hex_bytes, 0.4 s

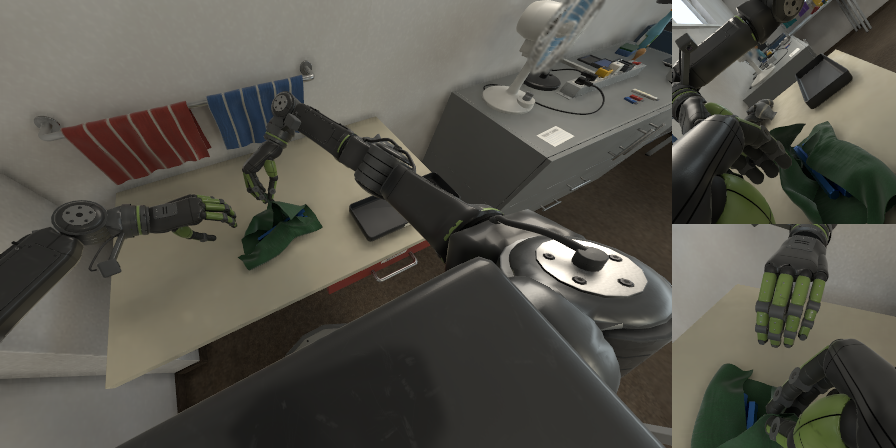R -180 460 377, 13 85 -52, -91 -10 -40, 0, tips 16 41 124, 22 54 126, 4 54 126, -12 48 122, -28 49 110. L -278 468 281, 38 90 20, -82 43 -39, 51, tips 15 -14 124, 21 -80 125, 4 -80 125, -12 -81 121, -28 -83 109. Base. Head -26 57. Camera 1348, 0 84 54, 100 0 0

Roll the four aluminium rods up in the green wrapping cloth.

8348117F1678779901FFF80080080080080080080080080080080080080080080080080080080080080076F800800800800800800800800800800800800800800800800800800800800
